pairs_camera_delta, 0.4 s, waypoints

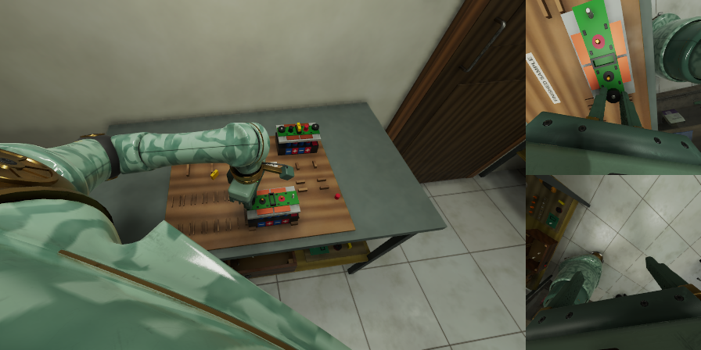R 526 310 347, 0 58 82, 84 44 -31, 110. L -32 64 573, 0 58 82, -33 77 -54, 23. Base. Head 32 55. Camera 607, 0 -58 -82

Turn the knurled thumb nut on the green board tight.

R: position x=+0 y=+0 z=+0 | L: position x=+0 y=+0 z=+0 rotation rx=+0.5 ry=+30.9 rz=+44.1 grip=-23 | base forward=+0 left=+0 turn_left=+0.0
